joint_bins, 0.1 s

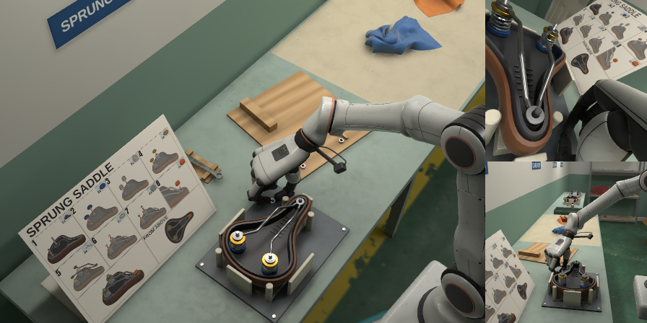R joints 9 15 115 38 58 -121, 577 63 12, 2 5 -100, 50 87 6, 0, tips 24 51 155, 26 80 156, 9 62 93, -14 58 83, -30 58 75. Torso joints 371. Base. Camera 9 748 1256, 44 -45 -77, -72 -70 -1

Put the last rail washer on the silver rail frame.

128 125 126 123 132 132 0 128 128 128 128 128 128 128 129 130 128 128 129 128 128 128 128 128 128 128
